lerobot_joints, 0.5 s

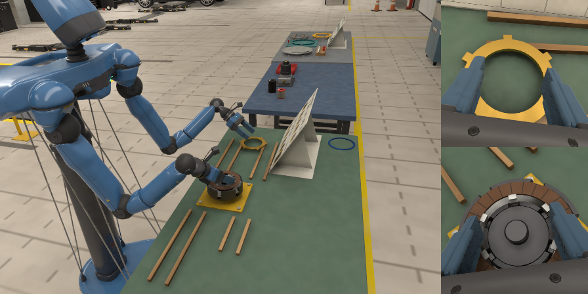R joints -15 17 115 33 -91 149, 556 37 93, 39 67 -63, 86 -51 0, 75. L joints 44 16 109 40 -87 139, 557 475 66, 79 -13 -59, -16 -99 0, 64. Torso joints 584. Base. Camera 918 -1006 848, -29 82 -49, 95 30 -6
{"right_j1.pos": -15.0, "right_j2.pos": 16.8, "right_j3.pos": 114.8, "right_j4.pos": 33.0, "right_j5.pos": -90.5, "right_j6.pos": 148.5, "right_grip.pos": 80, "left_j1.pos": 43.8, "left_j2.pos": 15.7, "left_j3.pos": 109.1, "left_j4.pos": 40.1, "left_j5.pos": -86.7, "left_j6.pos": 138.9, "left_grip.pos": 68, "t1.pos": 583.6, "forward.pos": 0.0, "left.pos": 0.0, "turn_left.pos": 0.0}

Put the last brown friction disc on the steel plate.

{"right_j1.pos": -15.0, "right_j2.pos": 15.8, "right_j3.pos": 113.9, "right_j4.pos": 33.0, "right_j5.pos": -88.8, "right_j6.pos": 147.5, "right_grip.pos": 69, "left_j1.pos": 42.1, "left_j2.pos": 15.1, "left_j3.pos": 102.5, "left_j4.pos": 40.6, "left_j5.pos": -80.4, "left_j6.pos": 134.9, "left_grip.pos": 83, "t1.pos": 583.7, "forward.pos": 0.0, "left.pos": -0.1, "turn_left.pos": 0.0}
